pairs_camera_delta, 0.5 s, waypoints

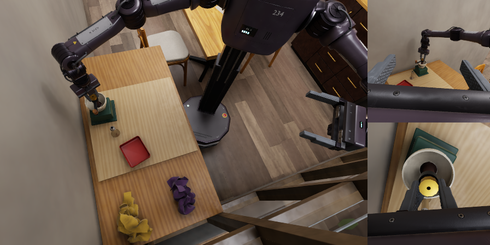R -453 -128 920, -10 39 91, 70 -62 35, 30. L 324 -22 474, -93 -34 11, 36 -87 34, 110. Base. Camera 1852, 11 -39 -91

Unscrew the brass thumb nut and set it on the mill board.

R: position x=+0 y=+0 z=+0 rotation rx=+6.6 ry=-24.8 rz=-56.8 grip=-29 | L: position x=+1 y=+0 z=+0 rotation rx=+0.0 ry=-0.1 rz=+0.0 | base forward=+0 left=+0 turn_left=+0.0
